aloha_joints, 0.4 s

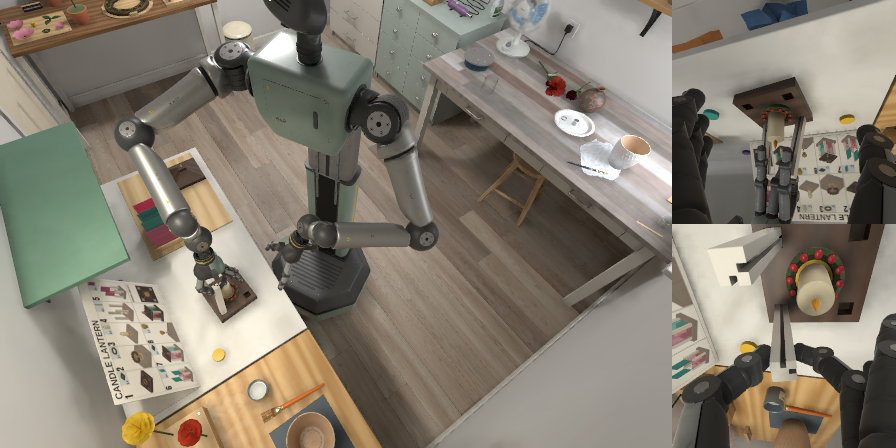R joints 79 28 -107 92 -55 -18 -7, 560 -97 956, 21 13 -97, -90 41 -14, 13, tips 0 -17 144, 23 87 141, 0 14 145, -23 81 144. L joints 24 41 -57 124 -55 -53 -14, 402 47 969, 35 -36 -86, 76 65 4, 126, tips 0 76 145, 23 -74 147, 0 -74 147, -23 -74 147. Torso joints 923. Base. Camera 819 434 2105, -49 -21 -84, -44 90 3
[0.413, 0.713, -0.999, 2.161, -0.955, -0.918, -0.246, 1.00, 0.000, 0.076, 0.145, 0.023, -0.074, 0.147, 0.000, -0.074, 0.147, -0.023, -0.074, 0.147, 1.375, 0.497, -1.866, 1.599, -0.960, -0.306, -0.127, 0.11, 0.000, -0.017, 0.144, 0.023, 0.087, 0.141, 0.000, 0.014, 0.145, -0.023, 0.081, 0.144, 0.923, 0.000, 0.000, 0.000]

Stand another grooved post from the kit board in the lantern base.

[0.412, 0.713, -0.999, 2.163, -0.956, -0.921, -0.245, 1.00, 0.000, 0.076, 0.145, 0.023, -0.074, 0.147, 0.000, -0.074, 0.147, -0.023, -0.074, 0.147, 1.391, 0.382, -1.856, 1.407, -1.068, -0.152, -0.151, 0.00, 0.000, 0.006, 0.132, 0.023, 0.089, 0.140, 0.000, -0.021, 0.125, -0.023, 0.080, 0.145, 0.923, 0.000, 0.000, 0.000]
